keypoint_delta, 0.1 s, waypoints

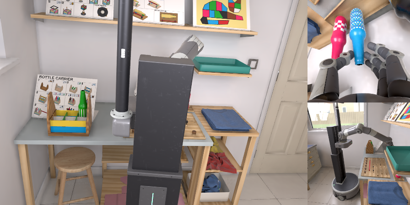R 243 594 1877, 23 79 57, -88 -8 46, 25, tips 0 -24 175, 30 33 178, 0 24 178, -30 33 178. Base. Camera 814, 3 38 92, 100 -9 0

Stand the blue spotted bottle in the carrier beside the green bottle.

R500492500487499507513501494t500516494i500500500m500483495r500500500 B500500500
